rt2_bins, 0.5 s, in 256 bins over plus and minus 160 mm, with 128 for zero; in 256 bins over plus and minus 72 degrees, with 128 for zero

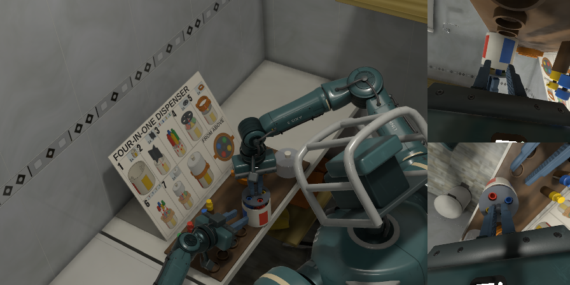R 475 -74 125, 0 1 -100, 50 87 1, 11. L 464 3 76, 13 -94 -33, 99 14 0, 30. Base. Camera -467 706 1450, 60 -42 -68, -64 -76 -9

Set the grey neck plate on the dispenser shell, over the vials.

0 128 128 118 128 128 128 237 128 128 128 128 128 128 185 128 128 128
